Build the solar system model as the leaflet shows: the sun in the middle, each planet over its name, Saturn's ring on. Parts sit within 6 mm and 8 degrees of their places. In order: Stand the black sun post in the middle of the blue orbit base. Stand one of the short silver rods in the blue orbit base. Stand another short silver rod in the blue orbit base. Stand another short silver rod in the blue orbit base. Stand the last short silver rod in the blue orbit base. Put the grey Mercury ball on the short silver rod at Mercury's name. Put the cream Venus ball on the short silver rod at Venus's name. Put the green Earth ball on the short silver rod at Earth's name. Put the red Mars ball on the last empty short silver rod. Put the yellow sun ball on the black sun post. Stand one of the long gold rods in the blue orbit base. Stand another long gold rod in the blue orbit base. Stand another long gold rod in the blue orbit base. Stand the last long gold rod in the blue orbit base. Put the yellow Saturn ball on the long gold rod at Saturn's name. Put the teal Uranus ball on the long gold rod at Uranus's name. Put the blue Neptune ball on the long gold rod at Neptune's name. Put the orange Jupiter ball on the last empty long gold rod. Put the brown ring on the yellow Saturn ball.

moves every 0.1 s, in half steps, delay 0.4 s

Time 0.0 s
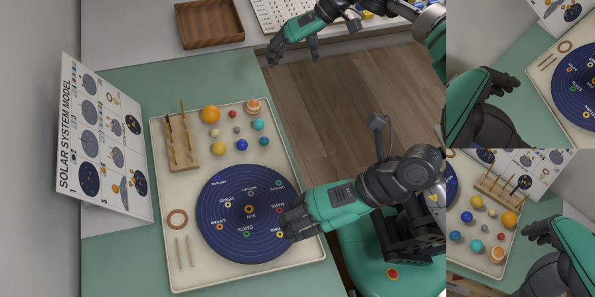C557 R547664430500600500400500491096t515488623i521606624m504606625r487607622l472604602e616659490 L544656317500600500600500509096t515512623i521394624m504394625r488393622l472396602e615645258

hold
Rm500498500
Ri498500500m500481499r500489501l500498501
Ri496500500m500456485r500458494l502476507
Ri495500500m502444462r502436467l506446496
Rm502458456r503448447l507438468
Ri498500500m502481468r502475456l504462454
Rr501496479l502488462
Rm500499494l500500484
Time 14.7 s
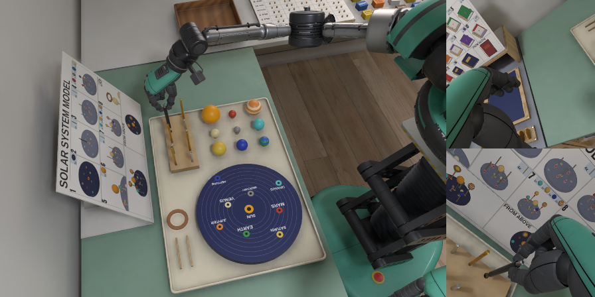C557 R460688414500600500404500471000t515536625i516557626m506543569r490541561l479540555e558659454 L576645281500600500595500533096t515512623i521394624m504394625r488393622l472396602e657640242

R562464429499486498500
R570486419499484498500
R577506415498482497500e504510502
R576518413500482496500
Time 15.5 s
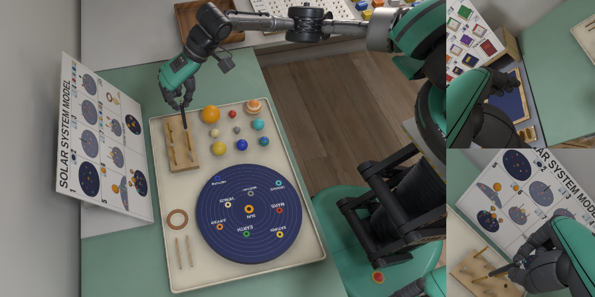C557 R477667394501600500409501458000t515536625i516557626m506543569r490541561l479540555e556655453 L576645281500600500594500533096t515512623i521394624m504394625r488393622l472396602e657640242

R572542418501482497500
R571544421501484497500
R570546419499486498500
R565548427499488498500
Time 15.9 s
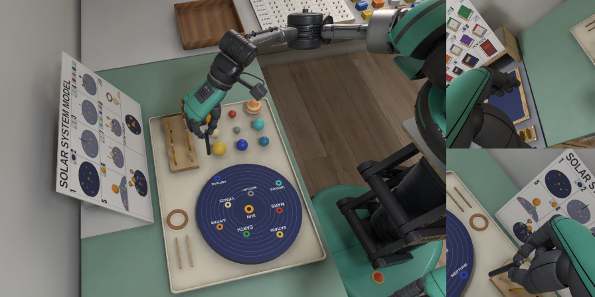C557 R491673377503600500415502447000t515536625i516557626m506543569r490541561l479540555e557659451 L576645281500600500594500533096t515512623i521394624m504394625r488393622l472396602e657640242

R557544437499490498500
R543536452499492498500
R530528465
R515518482
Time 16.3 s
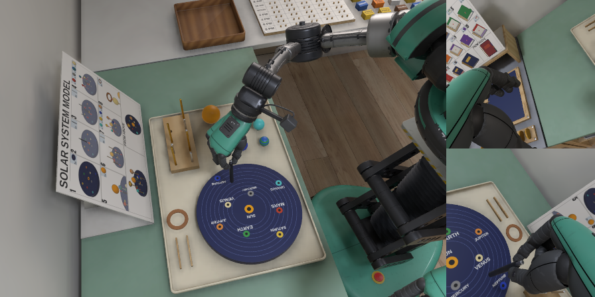C557 R505682360504600500421503438000t515536625i516557626m506543569r490541561l479540555e557665446 L576645281500600500594500533096t515512623i521394624m504394625r488393622l472396602e657640242

R507510493
hold
hold
hold
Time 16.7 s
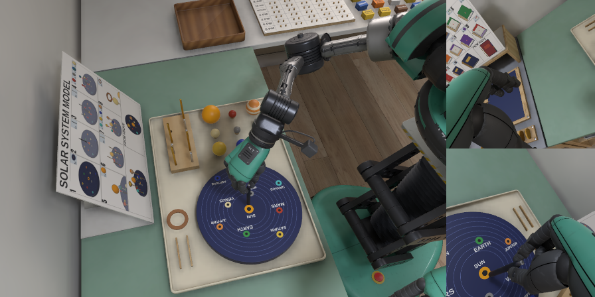C557 R514690350505600500425504434000t515536625i516557626m506543569r490541561l479540555e557670441 L576645281500600500594500533096t515512623i521394624m504394625r488393622l472396602e657640242

R501508502499500506500
R502514503497500511500
R504514502499500510500
hold
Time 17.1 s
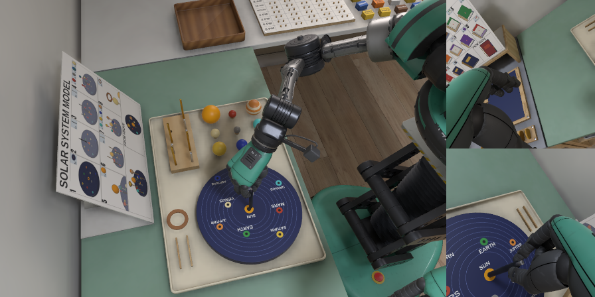C557 R515691349505600500425504434000t515536625i516557626m506543569r490541561l479540555e558671441 L576645281500600500594500533096t515512623i521394624m504394625r488393622l472396602e657640242

R500500500
hold
hold
R500500500499500498500
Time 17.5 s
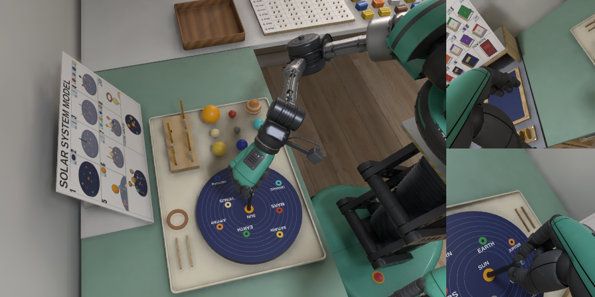C557 R516693349499600500425499434000t515536625i516557626m506543569r490541561l479540555e559672443 L576645281500600500594500533096t515512623i521394624m504394625r488393622l472396602e657640242

R500502500501500497500
R500506500
R500508500
hold
R500502500
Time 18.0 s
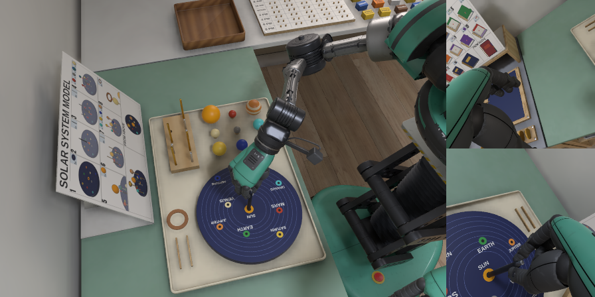C557 R515693349500600499425499434000t515536625i516557626m506543569r490541561l479540555e559672443 L576645281500600500594500533096t515512623i521394624m504394625r488393622l472396602e657640242

hold
hold
hold
R500504500
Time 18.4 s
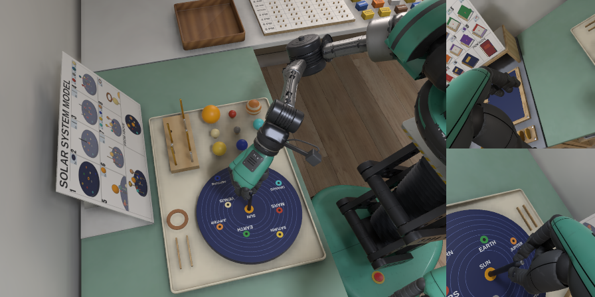C557 R515695349500600500425500434000t515536625i516557626m506543569r490541561l479540555e559672442 L576645281500600500594500533096t515512623i521394624m504394625r488393622l472396602e657640242

R500510500
R500514500
R500514500t501505499i500495499m500500499
Rt500502500i500498500m500500499
R501504502t500499500i500501500m500500501
Rt500499500m500500501
Rt500498499i500502499
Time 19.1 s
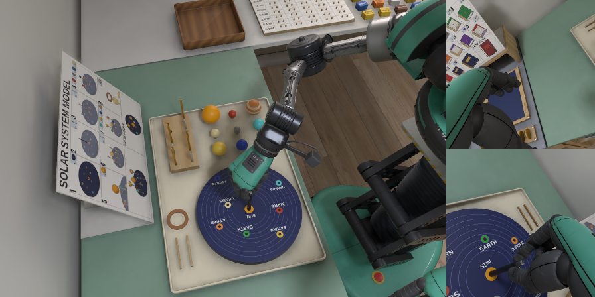C557 R515696349500600500425500434000t515536625i516557626m506543569r490541561l479540555e560673443 L576645281500600500594500533096t515512623i521394624m504394625r488393622l472396602e657640242

Rt500497500i500503500
Rt500494500i499506500r500500501l500500501
Rt500495500i499505500m500500502r500500502l500500502
Rt500498499i499503499l500499503
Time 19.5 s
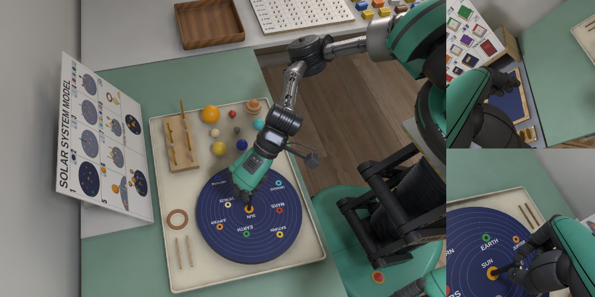C557 R515698349500600500425500434001t515535625i516558626m506544569r490541561l479540555e560673443 L576645281500600500594500533096t515512623i521394624m504394625r488393622l472396602e657640242

Rm500500502r500500502
Rm500500502r500500502
Ri500500501m500500502r500500502l500500501
Rm500500502
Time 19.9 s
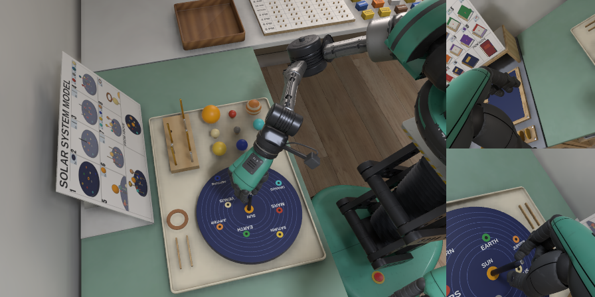C557 R515698349500600500425500434008t515530625i515563626m506544570r490541562l479540556e560673443 L576645281500600500594500533096t515512623i521394624m504394625r488393622l472396602e657640242

Ri500499500r500500501
hold
hold
hold
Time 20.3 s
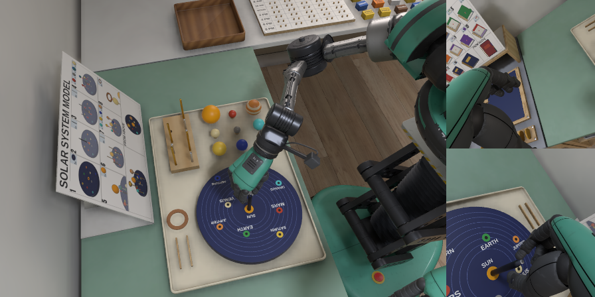C557 R515698349500600500425500434009t515530624i515564625m506544573r490541565l478539559e560673443 L576645281500600500594500533096t515512623i521394624m504394625r488393622l472396602e657640242

hold
R500482500t500501500i500499500e494488501
R500468500t500504499i500495499
R499456503t500501500i500499500
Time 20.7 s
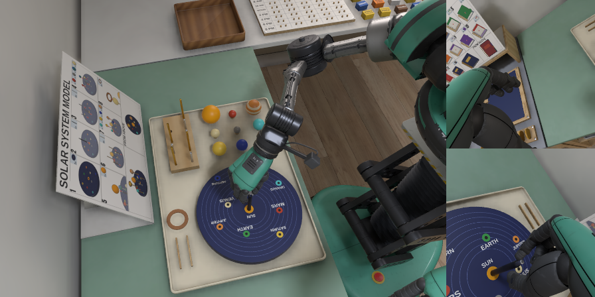C557 R515698349500600500425500434008t515530624i515563625m506544574r490541565l478539559e560673443 L576645281500600500594500533096t515512623i521394624m504394625r488393622l472396602e657640242

R497460507t501504499i501495499
R485466521t500499501i500502501
R473478540500498500500
R457484564500496500500
